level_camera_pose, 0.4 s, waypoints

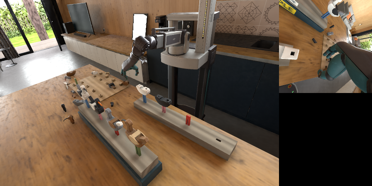R -104 436 885, 7 92 38, -98 14 -14, 52, tips 15 14 122, 24 81 123, 7 81 123, -8 31 78, -18 32 70. Base. Camera 1541, -6 54 84, 99 11 0
R474609471507592538402514486052t500500500i500500500m500500500r500500500l500500500 B500500500

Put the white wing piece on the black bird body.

R449615500518595527402516510052t500499500
